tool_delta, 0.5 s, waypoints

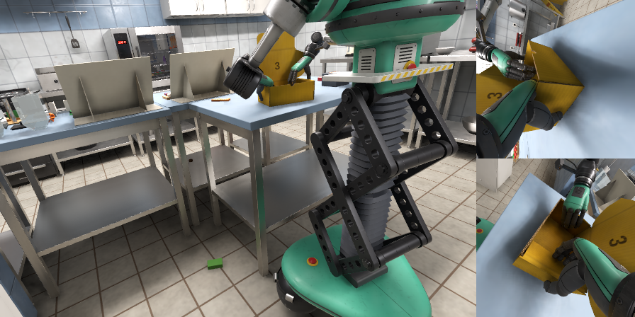R 295 197 1269, 7 100 3, -96 7 -26, 53, tips 15 11 124, 21 77 125, 4 80 126, -12 75 122, -28 90 109. L 106 231 1213, -9 87 49, -98 1 -21, 3, tips 14 -35 123, 21 -54 125, 5 -53 125, -12 -54 120, -27 -61 109. Base. Camera 1117, -4 40 91, 100 9 0

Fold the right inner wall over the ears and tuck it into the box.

R499496512500500500482t500510500i500491500m500493500r500493500l500500500 L502501505500499500497t505467484i498520490m501508496r500502499l500500500 B500500500
